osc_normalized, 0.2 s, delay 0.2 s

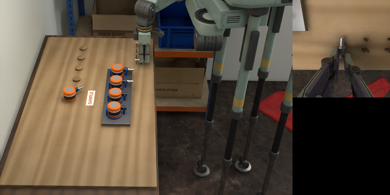R 476 -118 845, 0 0 -100, -19 -98 0, 10. Base. Camera 808 1553 1932, -16 -78 -61, -98 19 2

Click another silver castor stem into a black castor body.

[0.000, 0.001, 0.019, 0.000, 0.000, 0.000, 0.99, 0.000, 0.000, 0.000]
